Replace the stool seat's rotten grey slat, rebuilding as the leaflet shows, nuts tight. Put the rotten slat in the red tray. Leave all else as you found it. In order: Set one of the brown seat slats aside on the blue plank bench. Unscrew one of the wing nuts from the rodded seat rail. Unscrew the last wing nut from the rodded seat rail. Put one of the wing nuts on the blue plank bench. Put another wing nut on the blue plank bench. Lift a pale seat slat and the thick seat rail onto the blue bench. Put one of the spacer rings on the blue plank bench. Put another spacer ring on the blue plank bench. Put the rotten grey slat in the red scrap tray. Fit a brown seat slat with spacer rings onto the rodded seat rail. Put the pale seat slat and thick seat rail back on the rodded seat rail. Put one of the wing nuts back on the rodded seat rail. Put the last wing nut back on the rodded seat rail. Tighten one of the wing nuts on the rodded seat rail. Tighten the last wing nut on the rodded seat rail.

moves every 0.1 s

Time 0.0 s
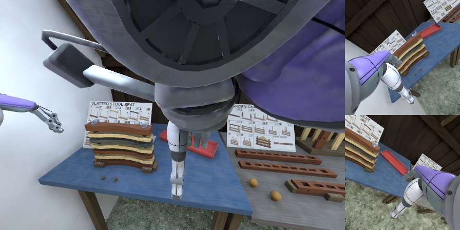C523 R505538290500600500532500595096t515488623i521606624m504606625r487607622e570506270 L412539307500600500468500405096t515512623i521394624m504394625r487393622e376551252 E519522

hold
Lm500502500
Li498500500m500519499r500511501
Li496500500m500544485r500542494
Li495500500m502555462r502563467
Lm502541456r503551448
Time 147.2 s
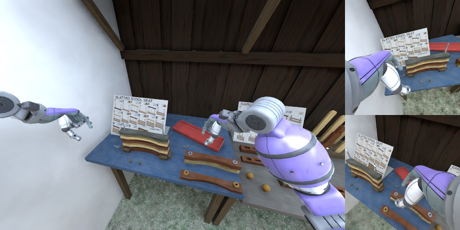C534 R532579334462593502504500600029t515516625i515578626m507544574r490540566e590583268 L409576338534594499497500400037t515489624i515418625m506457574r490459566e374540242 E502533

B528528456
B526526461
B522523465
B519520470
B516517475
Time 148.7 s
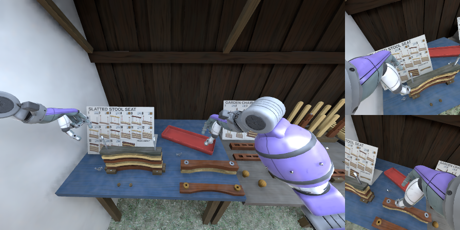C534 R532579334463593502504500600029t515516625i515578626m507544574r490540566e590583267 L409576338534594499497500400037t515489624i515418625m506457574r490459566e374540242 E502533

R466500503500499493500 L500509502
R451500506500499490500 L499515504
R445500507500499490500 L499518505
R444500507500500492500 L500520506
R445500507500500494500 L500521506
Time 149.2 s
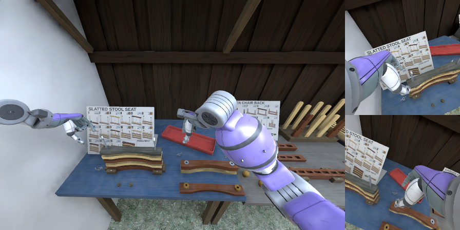C534 R508580337477597501503500600028t515517625i515577626m507544574r490540566e571580283 L409583340535594499497500400037t515489624i515418625m506457574r490459566e374544244 E502533

R444500508e459485524 L500522506
R443500508e468476523 L500523506
R444500509e473469523 L500523506
R445499509500500501500e472465521 L500522506
R446500509e466470516 L501522506
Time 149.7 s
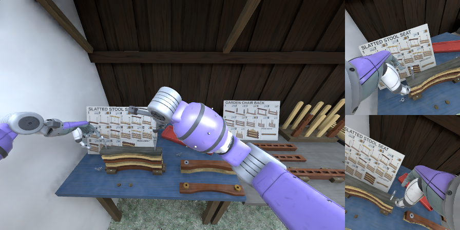C534 R478580341480598500503500600028t515517625i515577626m507544574r490540566e552566296 L409595343535594499497500400037t515489624i515418625m506457574r490459566e376551246 E502533

R445500509e459477509 L500521506
R446507508e460478506 L501521504
R451515508e466476504 L502517503
R463531507e477483502 L504515502
R477544505e488492500 L504513502
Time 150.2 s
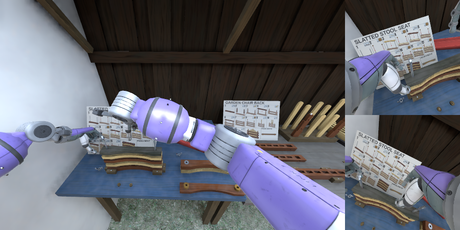C534 R452586346480598501503500600028t515517625i515577626m507544574r490540566e533554299 L410605346535594499497501400037t515489624i515418625m506457574r490459566e378557249 E502533

R486553503e493499499 L504513501
R491551502e493508496 L504511501
R495544501 L505512500
R497534500 L505510500
R499519500 L502506500
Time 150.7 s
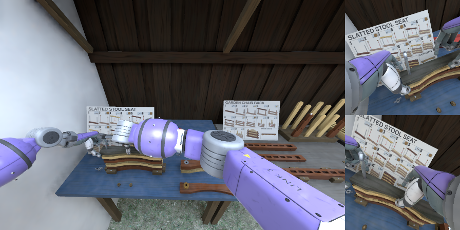C534 R447609347480598501503500600028t515517625i515577626m507544574r490540566e529558297 L412611346535594499497500400037t515489624i515418625m506457574r490459566e380560249 E502533

L501502500
hold
hold
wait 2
R501500500
hold
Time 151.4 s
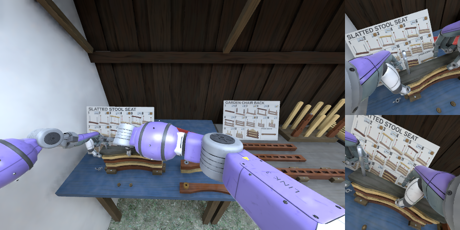C534 R447612347479598501503500600028t515517625i515577626m507544574r490540566e529559297 L412612346534594499497500400037t515489624i515418625m506457574r490459566e380560249 E502533

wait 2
Rt500506500i500493500 Lt500494500i500506500
Rt500512500i500488500 Lt500489500i500511500
Rt500512500i500487500 Lt500495500i500505500
Rt500504499i500494499 Lt501484498i501515498m500500497r500500498
Rt501515496i502484495m500500498r500500498 Lt502473493i503525493r500500497
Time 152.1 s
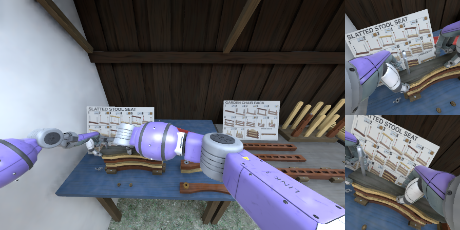C534 R447612347479598501503500600014t515526625i515566626m507544574r490540566e529559297 L412612346534594499497500400024t515481624i515427625m506457574r490459566e380560249 E502533

Rt503527490i505473489m500500497r500500497 L500500500t503465488i504533488m500500497
Rt504533487i506470486 Lm500500497r500500497
Ri505469486m500500497r500500497 Lt504466488i506532488m500500497r500500497
Rt503533486i504467485m500500497r500500497 Lt504469490i506530490m500500497
Rt504532487i506469486m500500497 Lt503473492i504527492m500500497r500500497
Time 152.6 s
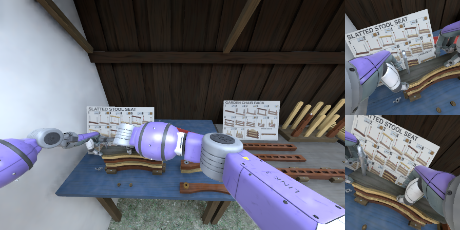C534 R447612347479598501503500600011t515528624i515564625m507544570r490540562e529559297 L412612346534594499497500400021t515478624i517428625m506457569r490459561e380560249 E502533

Rt504530488i506471487m500500497r500500497 Lt501476494i501523494m500500497
R500494500t504526490i505474489m500500497 L501495500t501479495i501520495m500500497r500499497
R500485500t503525491i504475490m500500497r500501497 L500486500t502482496i503519496m500500497r500499497
R500478500t503524492i504476491m500500497 L499478500t502484497i503516497m500499498
R500476500i504477491m500500497r500501498 L500475500t501485497i501515497m500499498r500499498
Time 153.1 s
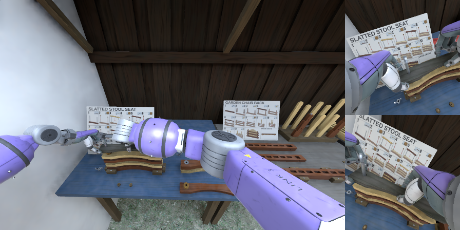C534 R447607347479598501503500600011t515528624i515565625m507544565r490541557e529557298 L412607346534594500497501400022t515479624i515428625m506456564r490458557e379558249 E502533

R501476500t503523493i504477492m500501498r500501499e501486505 L500476500499500500500i502514497m500499499
R500475500i504478492r500501499e501482506 L500476500m500499499r499499499
R500475500e501477506 L500476500
R500475500e501478505 L500475500t501484496i501516496
R500475500e500482503 L500475500t501483496
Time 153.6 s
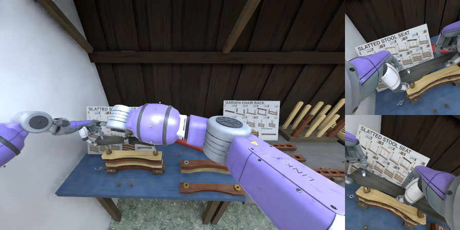C534 R448594347479598501503500600012t515528624i516565625m507545563r490542556e530547300 L412594346534594499497500400023t515479624i515428625m506455563r489457555e378553250 E502533

R500475500e500483503 L500476500i502517496
R500474500e500478503 L500474500t502482496
R500472500e500476502 L500473500t502481496
R500478500e500483501 L500478500i502518496
R500489500 L500489500
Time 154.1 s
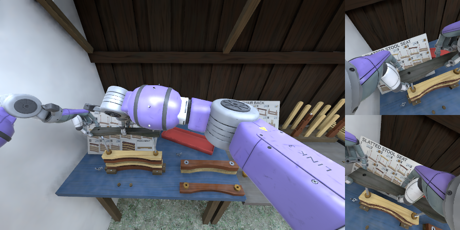C534 R448580347479598501503500600012t515528624i516565625m507545563r490542556e530537301 L412580346534594499497500400023t515479624i515428625m506455563r489457555e377550251 E502533

hold
L500500500
hold
Lt501491498i501509498
Lt501500500i500501500
Lt500501500i500499500
Lt500501500i500498500
Lt500501500i500498500
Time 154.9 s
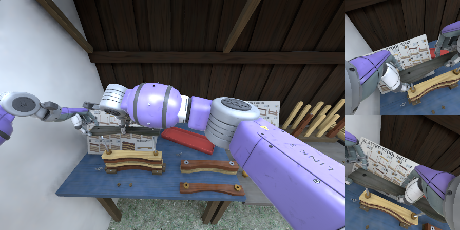C534 R448580347479598501503500600012t515528624i516565625m507545563r490542556e530537301 L412580346534594499497500400026t515482624i515426625m506455563r489457555e377550251 E502533

Lt500502500i500497500
Lt500508500i500492500m500501504r500501504
Lt500507500i500493500m500502507r501501505
Lt500505500m500502507r501501505
Lm500500506r500501506
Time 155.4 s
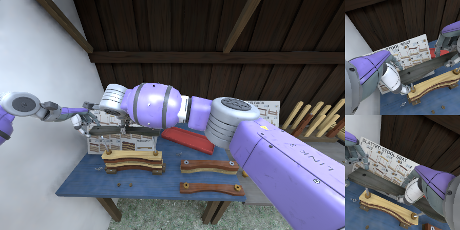C534 R448580347479598501503500600012t515528624i516565625m507545563r490542556e530537301 L412580346534594499497500400036t515489624i515418625m506457570r490458561e377550251 E502533

Lm500500505r500501505
Lr500501504
L499492499m500500502
L496479498r500500501
R508500500t503524492r500501499 L500473488
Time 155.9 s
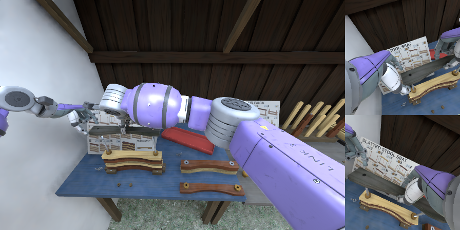C534 R448580346479598501503500600012t515528624i516565625m507545563r490542556e530537301 L411574345535594499497500400037t515489624i515418625m506457574r490460566e377549251 E502533

R521500501 L512480471
R536500501 L524489459
R546499501e546500504 L533495458
R553500502e551500501 L541498464500500499500
R553500503e551500497 L547502474500500497500
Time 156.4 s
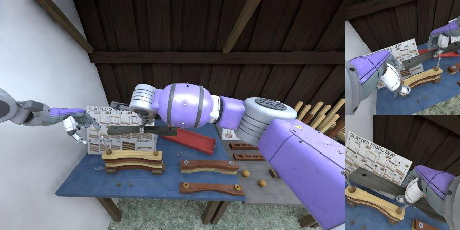C534 R469580348479598501503499600012t515528624i516565625m507545563r490543555e549538303 L427570326535594500497501400037t515489624i515418625m506457574r490459566e372530237 E502533

R553500503e550501494 L550504482499500496500
R552500502e549501491 L551506487499501496500
R552501502e547501488 L552505489500501496500
R552501503e545501485 L552504489500500496500
R552504505e542502482 L552505489500500496500e519542538
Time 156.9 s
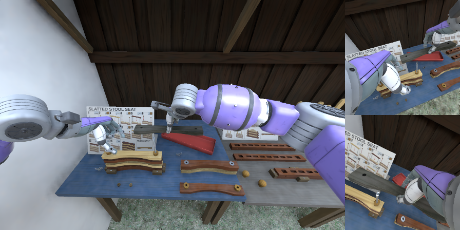C534 R497580349479598501503500600012t515528624i516565625m507545563r490543555e576538297 L455572319541591499497500400037t515489624i515418625m506457574r490459566e376548248 E502533

R552508508 L554505489500500497500e524539541
R548515513500502500500 L550505490500500497500e527534540
R542522517500505500500 L541504491499500497500e527527533
R535530522499508499500 L528503494
R526533525500512500500 L513500497
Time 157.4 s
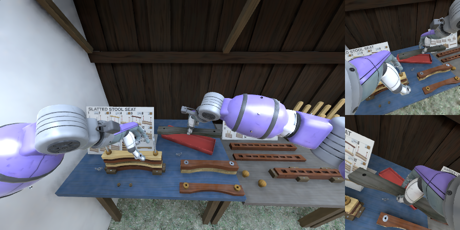C534 R520591358479598502511500599012t515528624i516565625m507545563r490543555e590543289 L476574315545589499497500400037t515489624i515418625m506457574r490459566e388564266 E502533

R518540527500514500500
R511542529501515500500
R505542530501514500500
R503543530501513500500e471519511
R501539528501512500500e470516510
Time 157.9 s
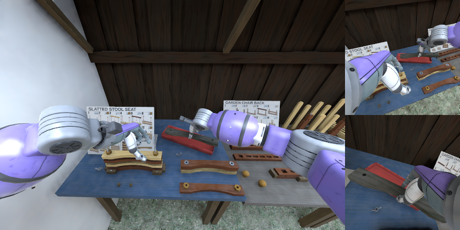C534 R525613373480598507536500593012t515528624i516565625m507545563r490543555e581554293 L476574315545589498497499400037t515489624i515418625m506457574r490459566e389564267 E502533

R501533523501510499500
R500523516501507499500t504524492i503477492
R499510507
R499501502
L500500500
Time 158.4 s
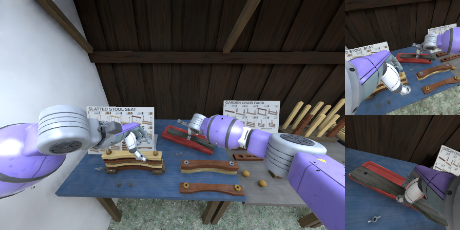C534 R525621379482598509543500590012t516528624i515565625m507545563r490543555e572558295 L476574315545589498497500400037t515489624i515418625m506457574r490459566e389564267 E502533

Rt502523492i503478492
hold
R499500500t502522493i503479493
R499500500t502521493
R499500500i504480493
hold
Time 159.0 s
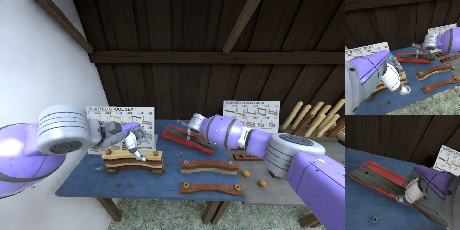C534 R525621379482598509543499590012t517528624i515565625m507545563r490543555e571558295 L476574315545589498497499400037t515489624i515418625m506457574r490459566e389564267 E502533

hold
B501500500
Rt501522493i502478492 B510500501
B525501501
B539502502
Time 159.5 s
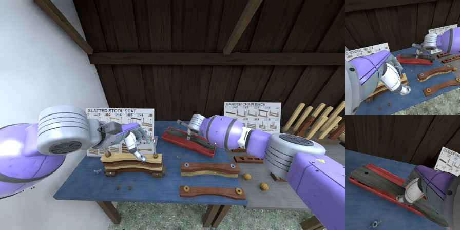C533 R525621379482598510543499590012t516528624i515565625m507545563r490543555e571559295 L476574315545589499497500400037t515489624i515418625m506457574r490459566e389564266 E502533

B545502502
B542501502
B529501501
hold
hold
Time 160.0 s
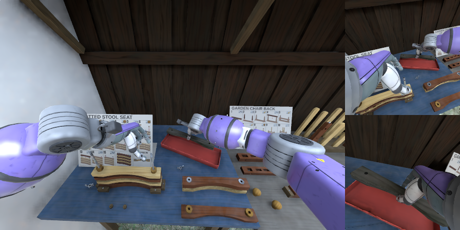C534 R525622378482598509543500590012t516528624i515565625m507545563r490543555e571558294 L476574314545589498497499400037t515489624i515418625m506457574r490459566e389564266 E502533

hold
Rt501521493i504479493 L500499499501500500500
hold
L500501502
hold
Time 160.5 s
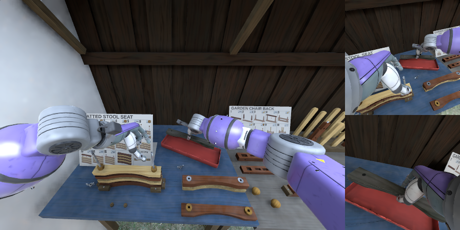C534 R525622379482598509543499590012t515528624i517565626m507545563r490543555e571558295 L476574315545589499497500400037t515489624i515418625m506457574r490459566e389564266 E502533

hold
Rt502522493i502478492
hold
hold
R502510499
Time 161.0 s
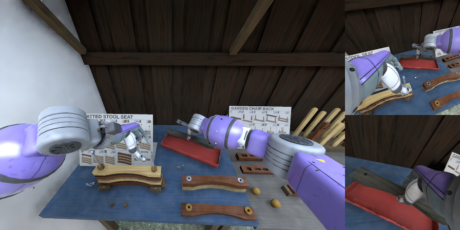C534 R525622379482598510543499590012t515528624i515565625m507545563r490543555e571558295 L476574315545589499497500400037t515489624i515418625m506457574r490459566e389564266 E502533

R505525497500501500500
R505534497500502500500
R504530499t502521493i504479492
R503527499
R501524499
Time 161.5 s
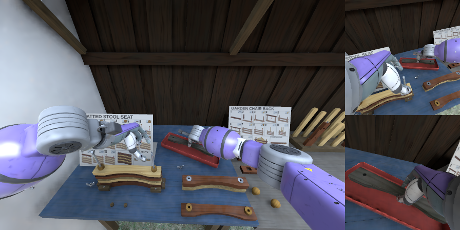C534 R527637378482598510544499590012t515528624i516565625m507545563r490543555e568566293 L476574315545589499497500400037t515489624i515418625m506457574r490459566e389564266 E502533

R500524499t502523493i503478492
R500522500t502525491i503476491e488508499
R500516500i503475491e491504500
Ri504476491
Rt502524492
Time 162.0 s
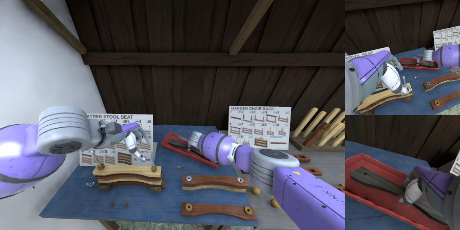C534 R527646378482598510544499590012t515528624i515565625m507545563r490543555e564570292 L476574315545589499497500400037t515489624i515418625m506457574r490459566e389564266 E502533

hold
Rt502522492i504477491
hold
Rt502522493i504478492
Rt502524492i504477492
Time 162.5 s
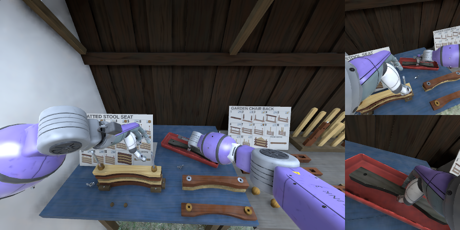C534 R527645378482598510545499590012t515528624i515565625m507545563r490543555e564569292 L476574315545589499497500400037t515489624i515418625m506457574r490459566e389564266 E502533

hold
hold
Rt502516495i503484495
Rt501504499i501496499
Rt500499500i500501500
Rt500499500i499501500
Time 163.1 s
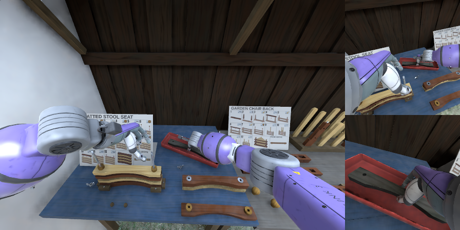C534 R527645378482598510545499590014t515527624i516566626m507545563r490543555e564569292 L476574315545589499497500400037t515489624i515418625m506457574r490459566e389564266 E502533

Rt500498500i500501500
Rt500498500i500502500
Rt500493500i500507500m500499503r500499503
Rt500492500i500509500m500499506r500499505
Ri500507500r500499505
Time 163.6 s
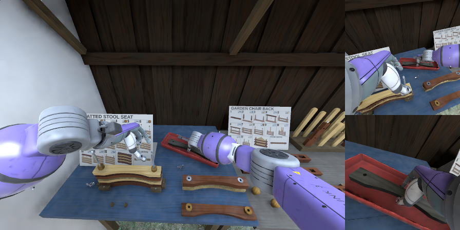C534 R527645378482598510545499590023t515520624i515573626m507544566r490542558e564569292 L476574315545589499497500400037t515489624i515418625m506457574r490459566e389564266 E502533

Rm499500506r500499505
Rm499500505r500499505
Rm499500504r500499504
R501495500m500500503r500499503 L503501500
R501481500r500499502 L510503500
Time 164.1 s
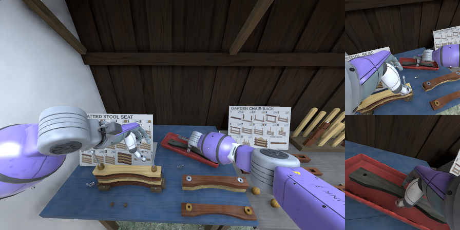C534 R527645378482598510545499590028t515517624i515577626m506544573r490541565e564569292 L476574315545589499497500400037t515489624i515418625m506457574r490459566e390565267 E502533

R502466499 L519506501
R507456493 L528510502
R514456484500498501500e540478495 L533512502500501500500
R524467472500495503500 L535514501
R532481462500492505500 L534516501
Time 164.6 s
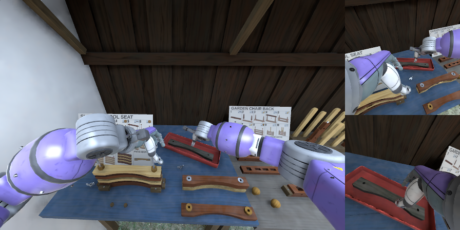C534 R533625371480597510542499591028t515517624i515577626m506544574r490540566e583560289 L491580315545589498496500400037t515489624i515418625m506457574r490459566e403573276 E502533

R537491457501491506500 L533519501500501500500
R537498456501491506500 L530523501
R537500456500492505500e546488456 L526527501
R537500456500492505500e542484454 L523530501
R538501455500491506500 L519533501
